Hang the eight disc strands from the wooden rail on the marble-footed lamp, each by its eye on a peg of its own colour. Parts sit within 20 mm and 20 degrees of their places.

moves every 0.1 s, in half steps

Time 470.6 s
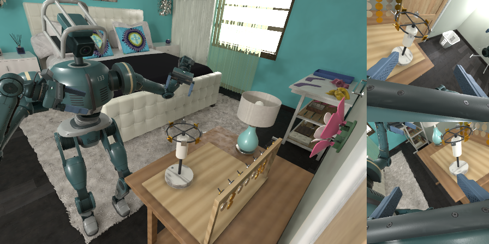C531 R410591417579542545542515411110e333633375 L496598478483546413404474505110e478633562

hold
R500496500 L500496500
R500484500e500484500 L500484500e500484500
R500468500e498468501 L500468500e500468500
R500456500e500456500 L500456500e500456500
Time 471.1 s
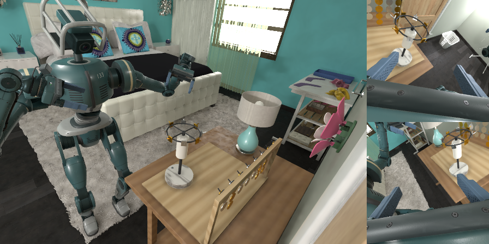C531 R410586417579542545542515411110e333629375 L496593478483546413404474505110e479629562

R500450500e505450496 L500448500e503450500
R500450500e505452496 L500450500e503450500
R500454500e502456499 L500456500e501456502
R500460500e500460500 L500460500e500460500
R500462500e500462500 L500460500e500462500
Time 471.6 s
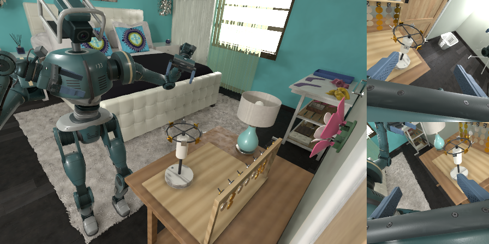C531 R410574417579542545542515411110e333617375 L496580479483546413404474504110e479616562

R500464500e498462501 L500462500e500464500
R500462500e498462501 L500464500e500462500
R500466500e497466502 L500466500e497466500
R500476500e494474505 L500476500e493476498
hold
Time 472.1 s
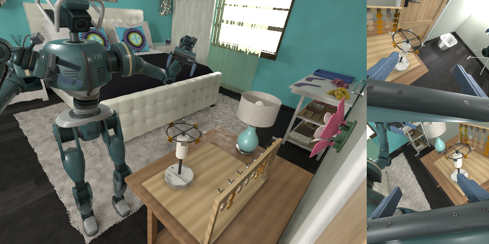C531 R410565417579542545542515411110e333607375 L496571478483546413404474504110e479607562

hold
R500500500
hold
hold
R499504508514496505460 L492496483496502508460
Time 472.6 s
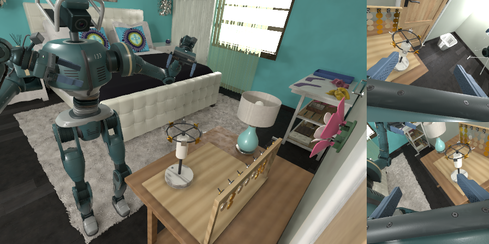C531 R410565417579542545543516411109e332607375 L496571478483545413404473505110e478607562

R498510517530490510460 L484494467492502519460
R494510522545488513460 L476492453489504531460
R492508522558486516460 L470490445486504541460
R492504519571486521463 L468488436485502552462
R493498513585486525500e495568549 L466488430485502562500
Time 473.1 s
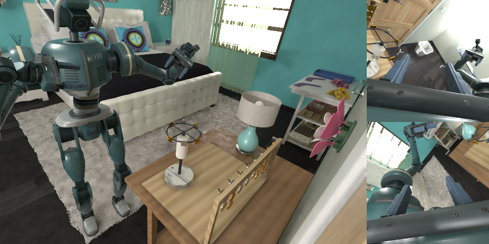C531 R408567422567520572546565440065e332618382 L488569463466525409421439512066e480607560

R496490498591488526500e492568555 L469490430487500568500
R501488484589492527500e486560554 L476492436491498573500
R506488468590498529500e480552553 L484494439493498576500
R513490455589500530500e475544552 L489500443496496576500
R516496442586504530500e471536548 L496506445499492577500
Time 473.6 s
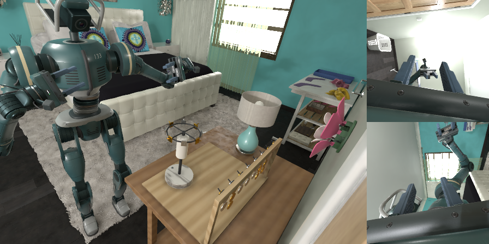C531 R410565414565471570525595516050e327634397 L482568446462494408479403515050e480612555

R521502436584506531500e467530543 L499512450501492577500
R525510430583508532500e465520537 L505516454506490576500
R528518428581508533500 L507522457509490577500
R529524430577510534500 L507526460510488575500
R530528434574512534500 L505528461513488573500
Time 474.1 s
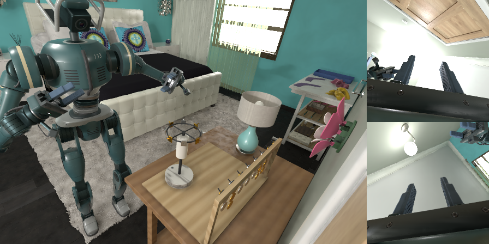C531 R416569395582452531505561579050e317638405 L483573434482481404549413508050e480611556

R527524446563512532500 L501520469513488563500
R523520462552510528500 L500514477512490551500
R522518470544508524500 L500510480510490545500
R520512477537508522500 L501504484509490541500
R518506484531508521500 L503500488510492535500
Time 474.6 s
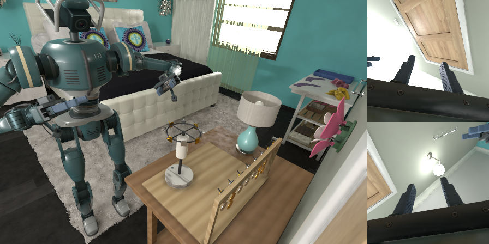C531 R423574386593464504503521598050e303623394 L483576428498487401582443506050e488590557

R514504489529508521500 L504500489510492530500e513460487
R513506487526508520500 L501500489510492530500
R513506487524510522500 L503504490512490531500
R511506489526512523500e497404464 L505502491514488532500
R508506491524514524500e506426475 L507502490516490531500
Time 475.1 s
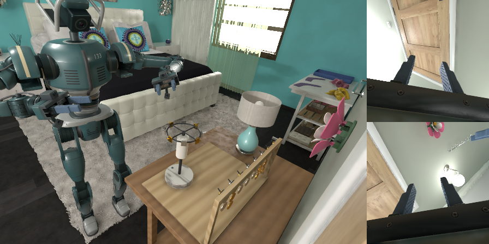C531 R426575383598484488511497599050e298594380 L484576425510500400594468509050e491582554

R508510491522514526500e510440480 L508504491516488531500
R506518485524518534500e515436481 L511514494521484537500
R500524480527522542500e517438482 L512524496529480544500
R489536476529524551500e520446487 L512532503537476545500e516478465
R477548470530528558500 L510542513543472545500
